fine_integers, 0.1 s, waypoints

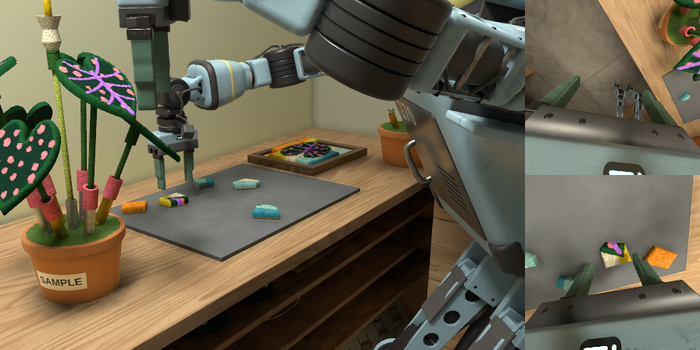R 575 -324 67, 1 1 -100, 73 69 1, 69. L 513 305 373, -1 0 -100, 0 -100 0, 110. Base. Camera 412 973 470, -3 -96 -29, -100 4 -2
57483,-32364,6724,12427,28822,158,6887,51256,30486,37273,31367,-2,-84,11000,0,0,0

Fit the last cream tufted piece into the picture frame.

57974,-31853,6490,12335,28803,139,6888,51228,30450,37246,31407,0,-13,11000,-42,-15,0
